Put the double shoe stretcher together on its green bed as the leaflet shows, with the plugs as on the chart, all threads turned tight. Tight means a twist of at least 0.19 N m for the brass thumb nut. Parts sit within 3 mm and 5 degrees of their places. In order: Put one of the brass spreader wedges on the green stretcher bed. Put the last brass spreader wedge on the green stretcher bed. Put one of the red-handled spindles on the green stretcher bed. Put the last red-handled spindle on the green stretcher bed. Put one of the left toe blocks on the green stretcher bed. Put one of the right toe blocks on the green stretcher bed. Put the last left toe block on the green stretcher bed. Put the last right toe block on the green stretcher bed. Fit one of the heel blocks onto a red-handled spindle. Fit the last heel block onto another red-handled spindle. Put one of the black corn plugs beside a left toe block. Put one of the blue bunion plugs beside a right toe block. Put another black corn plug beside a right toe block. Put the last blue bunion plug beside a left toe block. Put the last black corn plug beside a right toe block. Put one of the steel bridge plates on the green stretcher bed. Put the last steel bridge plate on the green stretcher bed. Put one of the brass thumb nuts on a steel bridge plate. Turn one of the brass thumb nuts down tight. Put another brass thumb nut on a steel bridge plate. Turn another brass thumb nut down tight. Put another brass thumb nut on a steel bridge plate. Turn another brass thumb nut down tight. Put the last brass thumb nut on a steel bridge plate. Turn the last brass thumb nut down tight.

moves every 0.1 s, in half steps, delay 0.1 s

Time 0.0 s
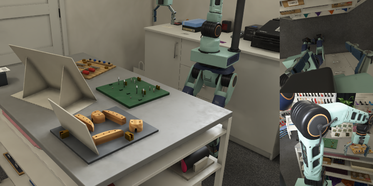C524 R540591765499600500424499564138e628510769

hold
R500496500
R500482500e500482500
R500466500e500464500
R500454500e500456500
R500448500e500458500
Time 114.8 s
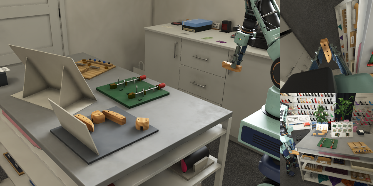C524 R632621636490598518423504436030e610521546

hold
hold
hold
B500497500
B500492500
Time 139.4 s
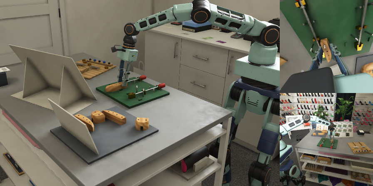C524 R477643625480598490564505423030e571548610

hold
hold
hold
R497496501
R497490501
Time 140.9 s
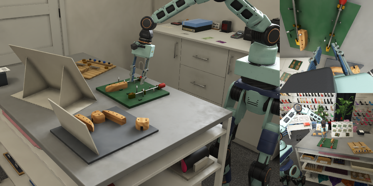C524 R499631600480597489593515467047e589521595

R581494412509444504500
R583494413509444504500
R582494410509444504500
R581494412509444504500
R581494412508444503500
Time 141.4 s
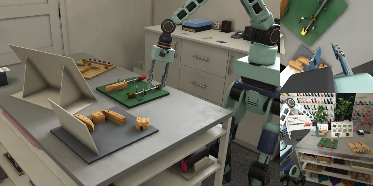C524 R521630576481598489596521520047e605508589

R580494414508446503500
R580494414508444505500
R582494410508444505500
R580496414509446504500
R579496415509446504500
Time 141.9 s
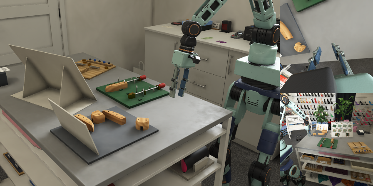C524 R543628552482598487570522568047e618502585

R581494412507444504500
R580494414507444504500
R581494412508444505500
R579494411507444507500
R582494410506444506500
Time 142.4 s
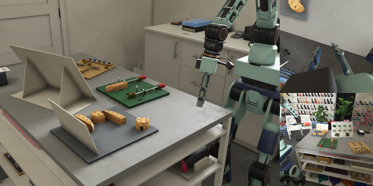C524 R565627528484598487525517595047e628500579

R580496414506444506500
R580496414507444507500
R581494412507444507500
R578494413506446506500
R576494416506448506500
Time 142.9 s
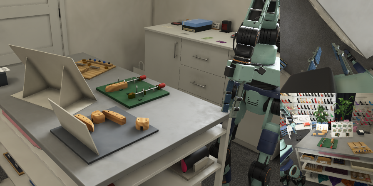C524 R588625503485598486471509595047e635502572

R574496419507448504500
R563496429504454505500
R553496441502462504500
R544496455502470504500
R532498466501478503500
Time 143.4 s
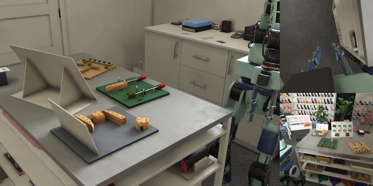C524 R607624483486598485432502574047e639507563

R520500477502486501500
R509498487500492500500
R503500495
hold
R500500500
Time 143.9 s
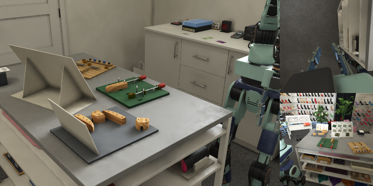C524 R612624477487598484424500565047e640508561

hold
hold
B500502497
B500505492
B500507487
B499510482
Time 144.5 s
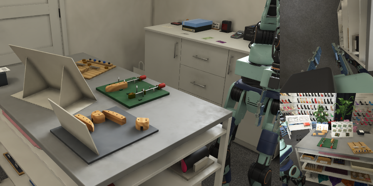C524 R610624477487598484425500566047e640508560

B499513477
B499515473
R501500498 B499517469
B499520465
B500522461
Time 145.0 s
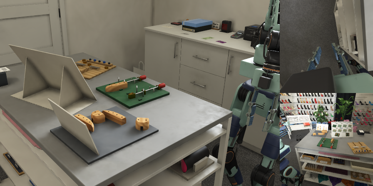C524 R603624477485598485431501572047e639508558

B500524457
B499526453
B499528450
B500530447
B500532444
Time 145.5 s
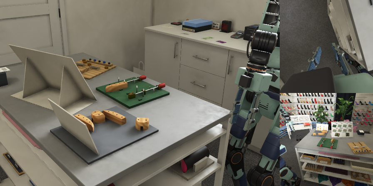C524 R588623479483598488444501583047e638508552

B499534440
B499535438
B500535437
B500537433
B500538431
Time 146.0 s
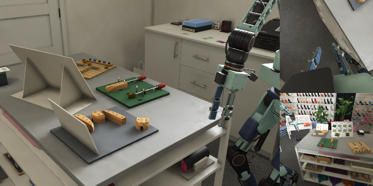C524 R567623487481598493467501594047e634508546

B500539432
B500539431
B500539430
B500540428
B500540429
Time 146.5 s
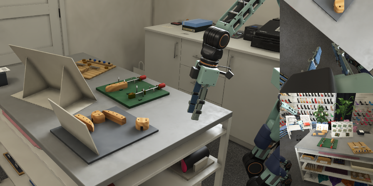C524 R548623500479598498493501600047e629508540

B500539430
B500539430
B500539431
B500538433
B500537433
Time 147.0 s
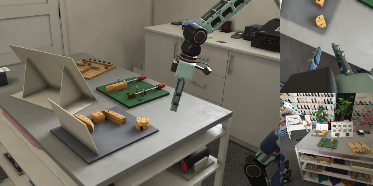C524 R534623518480598503519501598047e621508535

B499536436
B499535438
B500533441
B500532443
B499530446
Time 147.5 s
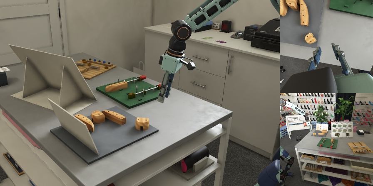C524 R525623537481598508542501591047e614508533

B499529447
B499527452
B500525457
B500523460
B499520464
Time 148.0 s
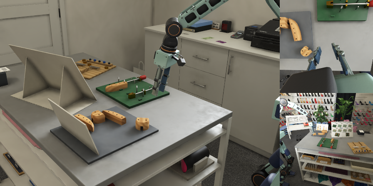C524 R521623552483598511557501582047e607508532

B499518467
B499515472
B499513477
B500511481
B500508486
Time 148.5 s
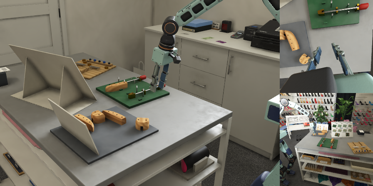C524 R521623563484598513567501574047e604508532

B500505491
B500502496
B500502499
B500506500
B500511500
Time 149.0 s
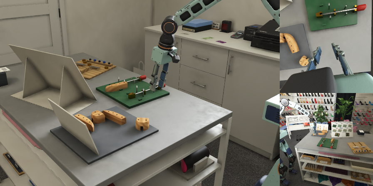C524 R520623565485598514569501573047e602508532

B501517499
B501522499
B502526500
B502530500
B502533500
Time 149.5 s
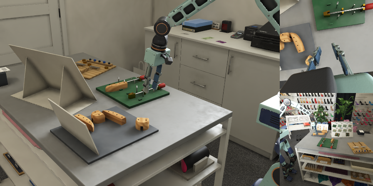C524 R511623558485598514569501573047e595508526

B502534500
B502535500
B502536499
B502536499
B502534500
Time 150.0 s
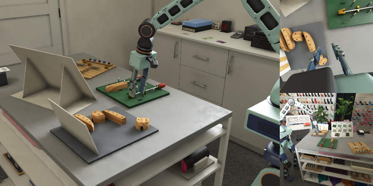C524 R496623547485598514569500573047e580508515

B501530500
B501527500
B501523500
B501518500
B501513500
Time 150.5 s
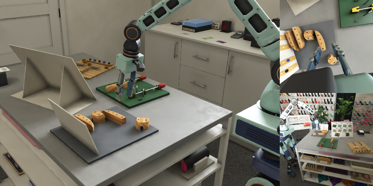C524 R484624537485598514569500573047e567508505

B501508500
hold
hold
hold
hold
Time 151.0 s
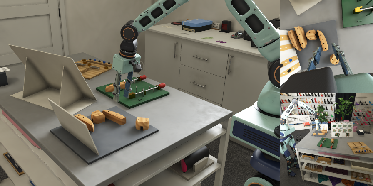C524 R482623536485598514569500573047e564508503

hold
R495510492500498500500
R492520487500496500500
R489534483500496500500
R491542485500496500500
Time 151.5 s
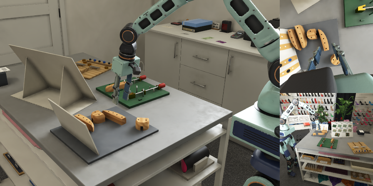C524 R481626534485598514568500574047e563509503

R495536490
R498524496
R500510500
hold
hold
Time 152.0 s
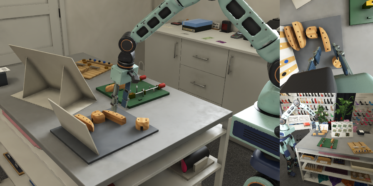C524 R479633532484598513566500575047e559513503

R500502500
hold
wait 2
R501508503
R501518503
R499528504502502501500
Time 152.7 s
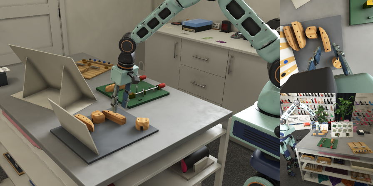C524 R479635532484598513566500575047e558513503

R501532503
R501532503
R502532501
R500526500
R498516499
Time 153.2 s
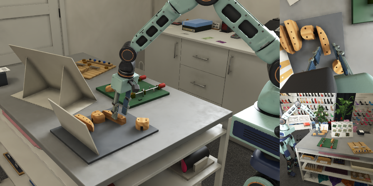C524 R480643533484598514567500574047e555517504

hold
R500502500
R500500500500500500474
hold
hold
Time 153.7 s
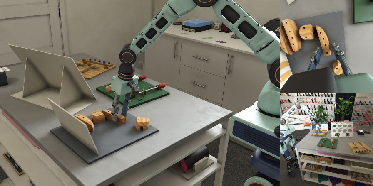C524 R479645533484598514567500574041e554518504

hold
hold
hold
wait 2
R500488500
R502476501
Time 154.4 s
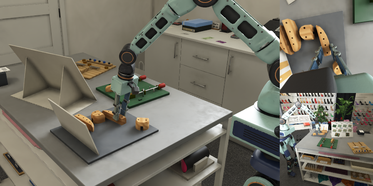C524 R479645533484598514567500574030e554518504

R504460512500498500500
R506452528501492498500
R508456553499472497500
R514468574497450493500
R519476596496438495500
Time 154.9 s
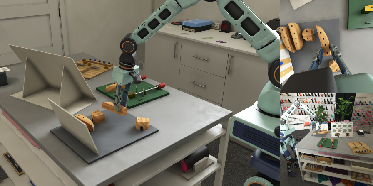C524 R481635539484598513559499580030e559514508

R521482607498436496500
R521484614497434498500
R521484614498434499500
R521484614499434502500
R522482612498434503500
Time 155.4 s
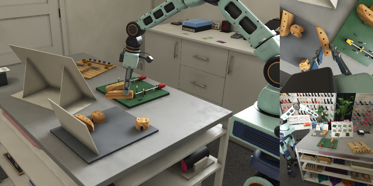C524 R486630568484599501503500600030e568521533

R521484611498434503500
R518488600499438504500
R516492582500446507500
R510498561500456507500
R507506548502472504500
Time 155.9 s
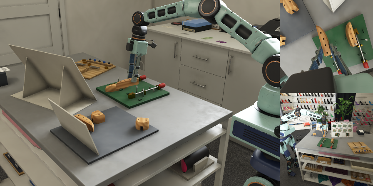C524 R492626596484598489447501585030e572540550

R505514537502486501500
R503516521
R502514508
R499508502
hold
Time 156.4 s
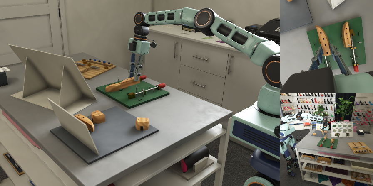C524 R494628604484598487435500576030e569552553

hold
R500500500
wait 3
R502502501
R503506502499502502500
R503508502
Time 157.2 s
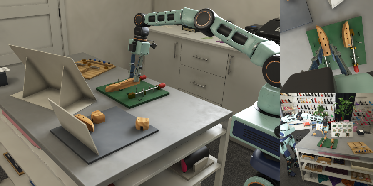C524 R494630604484598488436499577030e569552553

R502508501
R500512500
R500512500
R500508500
R500504500
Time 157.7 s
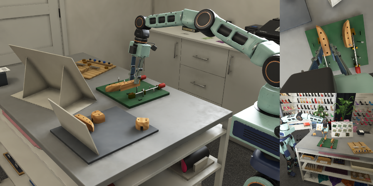C524 R494632604483598487436499577030e570552554

R502504501
R500504500
R500504500
R500504500
R500504500
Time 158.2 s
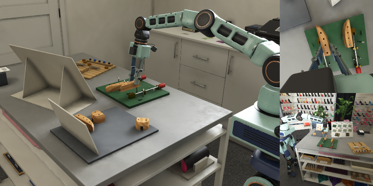C524 R494634605483598487436499577030e570553554

R500506500
R500506500
R500506500
R500504500
R500504500
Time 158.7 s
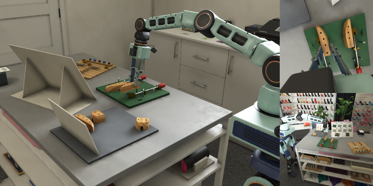C524 R494635605483598487436499577030e570553554

R500504500
R500506500
hold
R500500500
hold
hold
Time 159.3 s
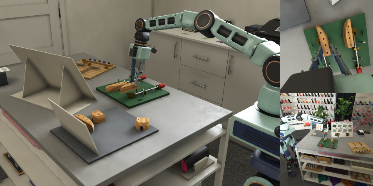C524 R494636604483598487436499577030e570554554

hold
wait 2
R497502501
R496502502500502500500
R500504500
R506504499
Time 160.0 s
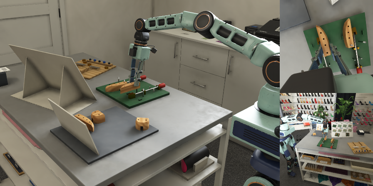C524 R494636605484598487437500578030e569554554

R504504498
R498502496
R497498501
R498500506
hold
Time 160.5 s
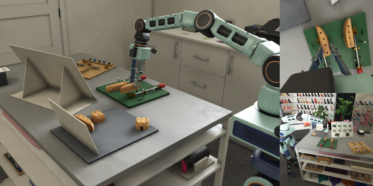C524 R494636604483598488437499578030e570553554

R498502503
R498500499
R501500496
hold
R500500500
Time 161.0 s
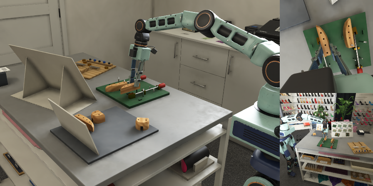C524 R494636604483598488437499578030e570553554

R499502502
hold
hold
R500500500
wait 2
R500502500
R500504500
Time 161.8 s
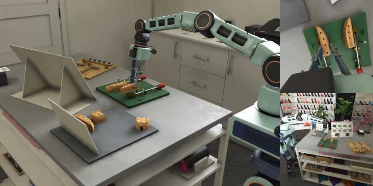C524 R494637605483598487437499578030e570554555

R500508500500498500500
R500510500
R500510500
R500508500
R500510500
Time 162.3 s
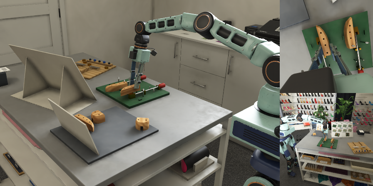C524 R494639605484598487436499577030e569555555

R500510500
R500510500
R500510500
R500510500
R500510500
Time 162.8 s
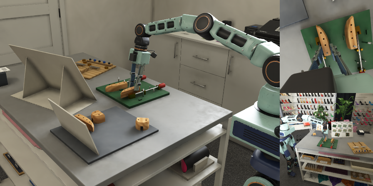C524 R494642605483598487436499577030e569556555

R500510500
R500510500
R500508500
hold
hold
R500502500500500500512
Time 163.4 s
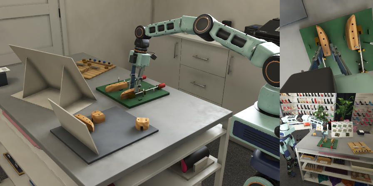C524 R494644605483598487436499577030e569557555

hold
hold
hold
R500496500
R500486500
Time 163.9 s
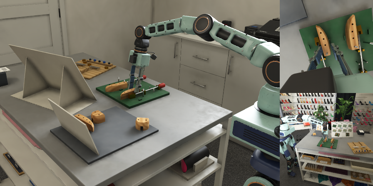C524 R494644605483598488436499577041e569557555

R496468495
R489450483500502500500
R473450464500514500500
R454462442503536499500
R441478421504550498500
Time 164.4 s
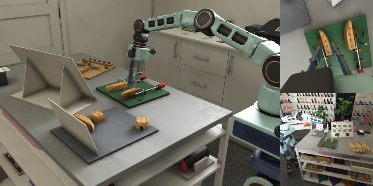C524 R491635601483598488440499580042e569550553

R436488411504554498500
R429492404503556499500
R429494404503556502500
R429494404502556504500
R429494404502556504500
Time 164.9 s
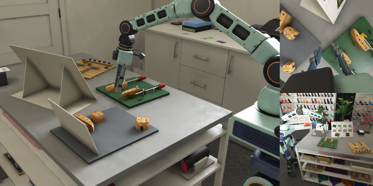C524 R473631577480598501486496599042e561534537

R427494403503556507500
R427494403502556508500
R431494405502554508500
R433494409501552510500
R437498416501552513500
